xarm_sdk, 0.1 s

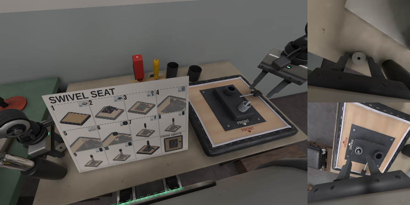R 319 -445 947, 0 0 -100, 86 51 0, 44. L 342 325 753, 0 0 -100, -96 -27 0, 58. Base. Head -12 52. Camera 113 -16 1250, 60 -13 -79, -21 -98 0
right.set_servo_cartesian([319.3, -445.2, 946.7, 179.9, 0.1, 120.4])
right.set_gripper_position(342)
left.set_servo_cartesian([342.1, 325.3, 753.1, -179.8, 0.1, -74.6])
left.set_gripper_position(451)
base.move(0.0, 0.0, 0.0)
head.move(-12.0, 52.4)

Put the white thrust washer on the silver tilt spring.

right.set_servo_cartesian([319.3, -445.2, 946.6, 180.0, 0.0, 120.4])
left.set_gripper_position(142)
base.move(-0.1, 0.0, 0.0)
